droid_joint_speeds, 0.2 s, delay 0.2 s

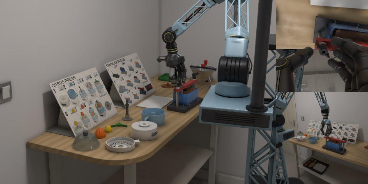R joints 90 36 59 122 128 -55 -80, 413 -394 186, -14 -11 -98, -13 -98 13, 48, tips 0 -33 176, 30 29 178, 0 38 178, -30 27 177. Torso joints 583. Base. Camera -98 1901 813, 30 -91 -28, -95 -31 0

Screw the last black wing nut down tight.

[0.06, 0.04, 0.03, -0.06, 0.05, 0.00, -0.10, 0.67, 0.000, 0.005, 0.001, 0.000, 0.000, 0.000, 0.000, -0.005, 0.001, 0.000, -0.006, 0.000, 0.000, 0.000, 0.000, 0.00]
